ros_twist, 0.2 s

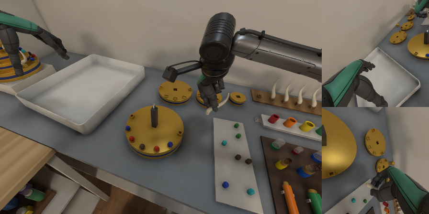R 479 -185 115, -32 -42 -85, 94 1 -35, 6, tips 15 38 124, 24 58 125, 7 58 125, -10 42 56, -22 42 51. L 563 303 223, 0 0 -100, -79 61 0, 96, tips 15 12 123, 21 -106 124, 4 -106 125, -13 -107 122, -28 -104 102. Base. Head -3 31. Camera 201 -5 404, 70 -4 -72, -5 -100 1

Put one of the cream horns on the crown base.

right_twist: {linear: {x: -0.057, y: 0.102, z: 0.006}, angular: {x: -0.04, y: -0.01, z: -0.66}}
right_gripper: {position: 0.000}
right_thumb: {thumb_x: 0.000, thumb_y: 0.000, thumb_z: 0.000}
right_index: {index_x: 0.000, index_y: 0.000, index_z: 0.000}
right_middle: {middle_x: 0.000, middle_y: 0.000, middle_z: 0.000}
right_ring: {ring_x: 0.000, ring_y: 0.000, ring_z: 0.000}
right_little: {little_x: 0.000, little_y: 0.000, little_z: 0.000}
left_twist: {linear: {x: 0.000, y: 0.000, z: 0.000}, angular: {x: 0.00, y: 0.00, z: 0.00}}
left_gripper: {position: 0.096}
left_thumb: {thumb_x: 0.000, thumb_y: 0.000, thumb_z: 0.000}
left_index: {index_x: 0.000, index_y: 0.000, index_z: 0.000}
left_middle: {middle_x: 0.000, middle_y: 0.000, middle_z: 0.000}
left_ring: {ring_x: 0.000, ring_y: 0.000, ring_z: 0.000}
left_little: {little_x: 0.000, little_y: 0.000, little_z: 0.000}
cmd_vel: {linear: {x: 0.000, y: 0.000}, angular: {z: 0.00}}
head: {pan: 0.00, tilt: 0.00}
